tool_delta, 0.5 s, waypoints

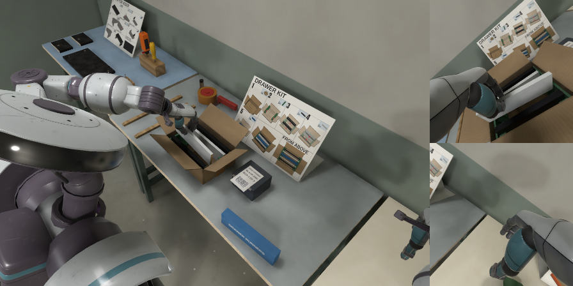R 545 772 384, -1 100 2, 70 -1 72, 85, tips 21 5 153, 30 110 155, 6 110 155. L -126 844 908, -2 100 8, -76 4 -65, 6, tips 22 -56 151, 29 -81 154, 6 -82 154. Base. Camera 1009, 0 71 70, 100 0 0

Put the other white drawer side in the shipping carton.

R500500500500500500501t500500500i500500500m500500500 L510501515500501500494t501475488i501519493m501511496 B500500500
